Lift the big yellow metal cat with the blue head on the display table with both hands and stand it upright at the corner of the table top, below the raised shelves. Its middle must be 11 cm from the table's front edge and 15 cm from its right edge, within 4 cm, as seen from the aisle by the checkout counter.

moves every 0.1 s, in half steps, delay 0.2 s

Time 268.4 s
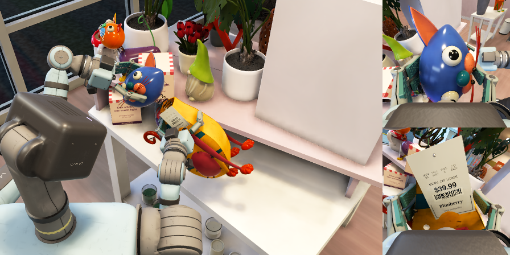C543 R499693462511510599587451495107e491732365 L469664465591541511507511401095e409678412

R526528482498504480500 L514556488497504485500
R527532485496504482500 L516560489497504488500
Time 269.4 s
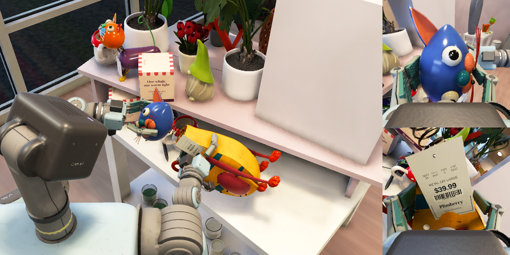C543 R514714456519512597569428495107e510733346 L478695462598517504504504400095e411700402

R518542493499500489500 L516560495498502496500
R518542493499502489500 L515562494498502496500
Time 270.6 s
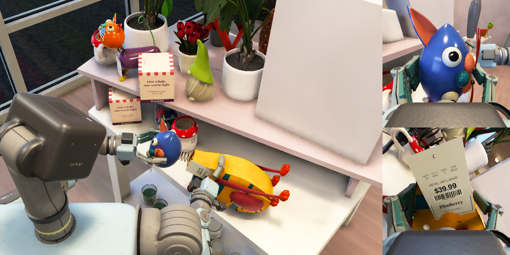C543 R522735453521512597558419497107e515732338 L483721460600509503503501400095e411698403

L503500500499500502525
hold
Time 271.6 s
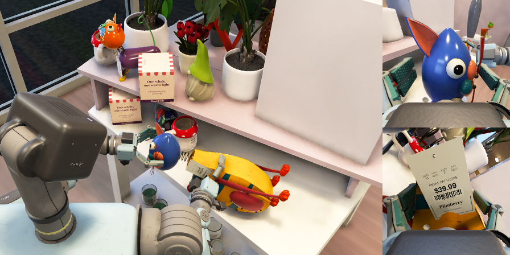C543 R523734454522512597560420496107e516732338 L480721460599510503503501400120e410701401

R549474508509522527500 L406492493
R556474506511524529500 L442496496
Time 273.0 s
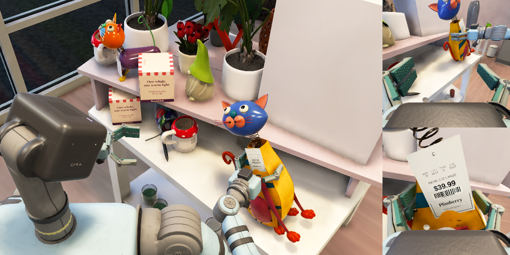C543 R563718444557507582581482445106e545717340 L463719460600509503503501400120e400708398

R552496449520514520500
R553498448520512520500
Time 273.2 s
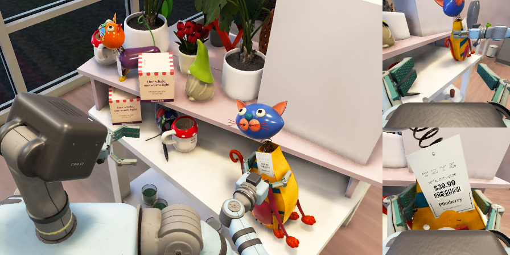C543 R568718440561505579580494440106e550712338 L463719460600509503503501400120e400708398

R551500451519512518500
R538500461516510512500
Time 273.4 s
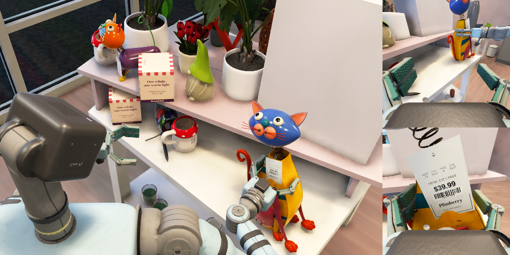C543 R574718434563504578577507437106e556704335 L463719460600509503503501400120e400708398

R522498474511506506500
hold
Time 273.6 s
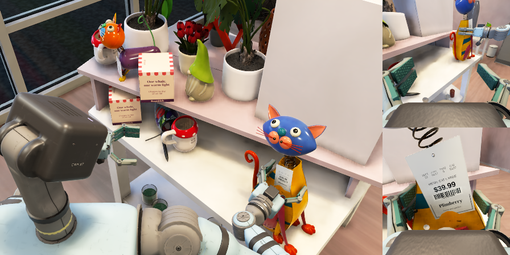C543 R580719429566503575574519435106e562693334 L463719460600509503503501400120e400709398

R501498496502502501500
hold
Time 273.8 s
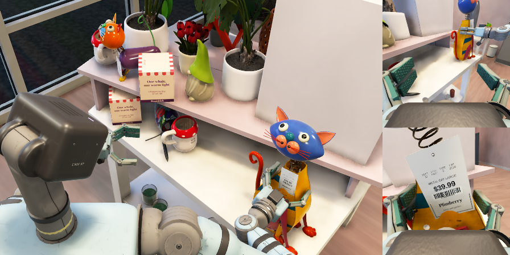C543 R581718427566502575573520435106e563692334 L463719460600509503503501400120e400708398

hold
hold
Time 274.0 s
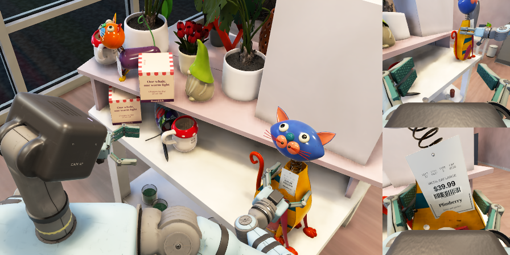C543 R581718427567502574573520434106e563692334 L463719460600509503503501400120e400709398

hold
hold
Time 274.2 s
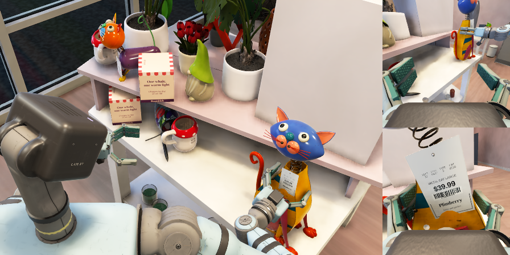C543 R581718427567502574573520434106e563692334 L463719460600509503503501400120e400709398

hold
R500498497502500501514
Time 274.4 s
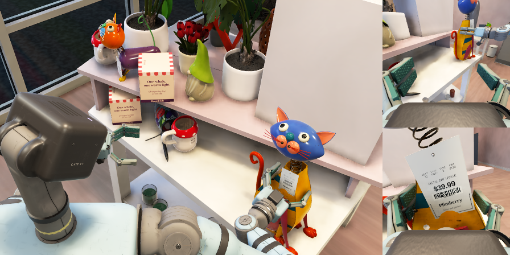C543 R581718427567502574573520434106e563692334 L463719460600509503503501400120e400709398

hold
hold
L498498499
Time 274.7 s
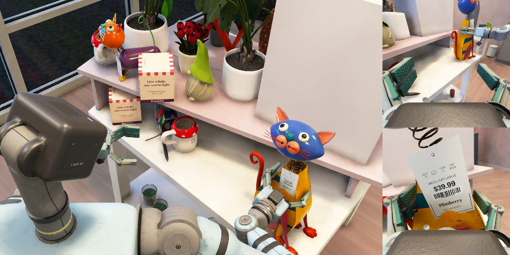C543 R581718427567502574573520434107e563692334 L463719460600509503503501400120e400709398

R487500487
R467500461
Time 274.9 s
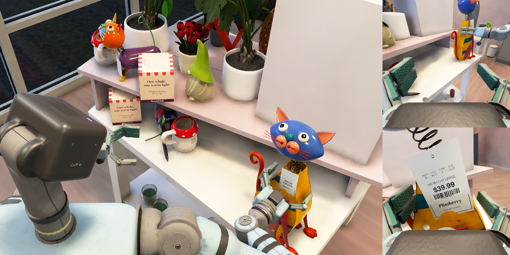C543 R581718427567502575573520434120e563692334 L463719460600509503503501400120e400709398

R447500438
R435498424
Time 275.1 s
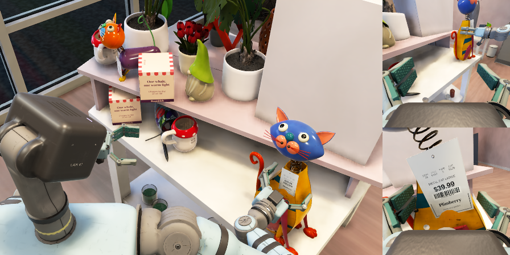C543 R579718425567502575573520434120e563691332 L463719460600509503503501400120e400709398

R433496423
R440496428 L498500499
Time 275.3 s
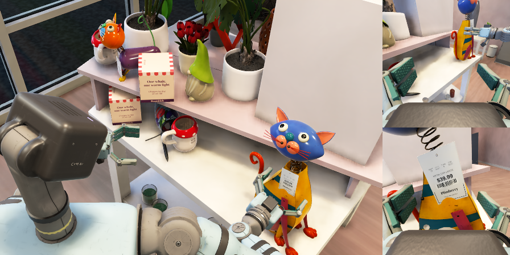C543 R574719420566502575573521435120e562691329 L463719460600509503503501400120e400709398

R459498448
R483498477
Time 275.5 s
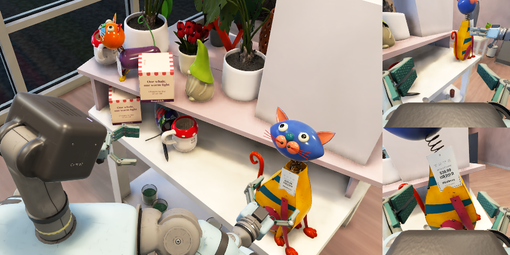C543 R566718411566503575573521435120e558694321 L463719460600509503503501400120e400709398

hold
hold
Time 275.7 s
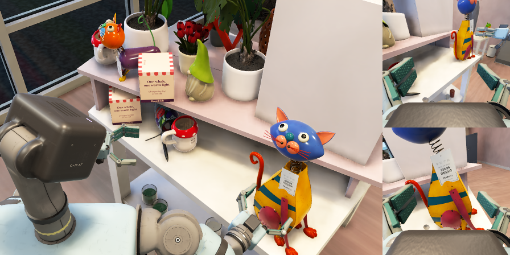C543 R561718405567502574573521434120e553697314 L462719459600509503503501400120e400709398

hold
hold
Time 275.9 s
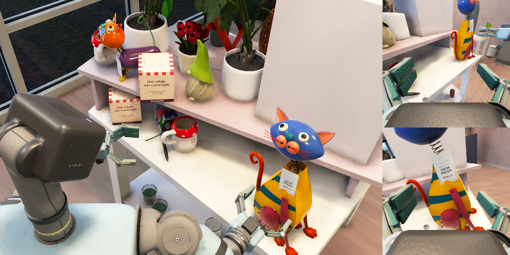C543 R561718404567502575573520434120e553697313 L462719459600509503503501400120e400709398

R498500499
hold
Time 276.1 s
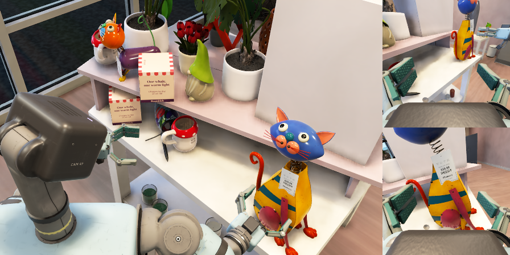C543 R561718405567502575573520434120e553697314 L463719460600509503503501400120e400709398

hold
hold
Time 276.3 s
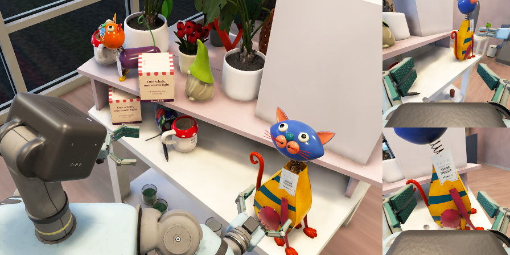C543 R561718405567502575573520434120e552697313 L462719460600509503503501400120e400709398

hold
hold
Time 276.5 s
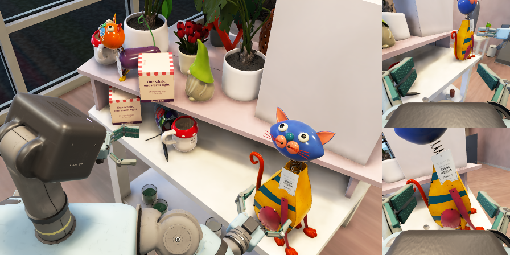C543 R561718405567502575573520434120e552697313 L462719460600509503503501400120e400709398

hold
hold
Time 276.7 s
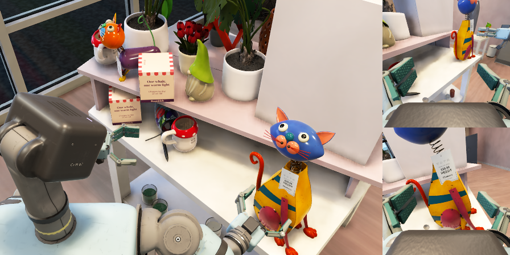C543 R561718405567502575573520434120e552697313 L463719460600509503503501400120e400709398

hold
hold
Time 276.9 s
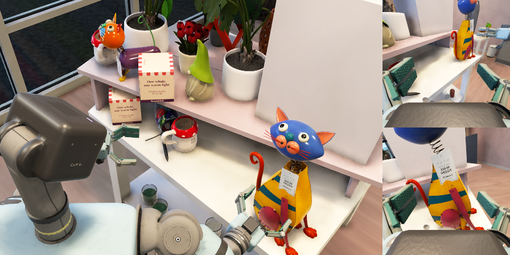C543 R561718405567502575573520434120e552697313 L463719460600509503503501400120e400709398

hold
hold
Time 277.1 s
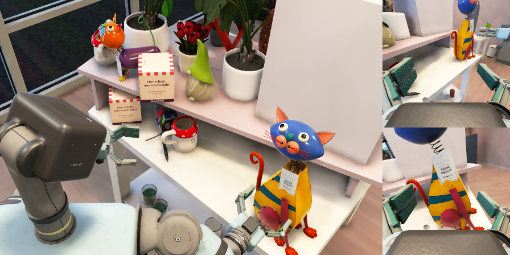C543 R561718405567502575573520434120e552697313 L462719460600509503503501400120e400709398

done
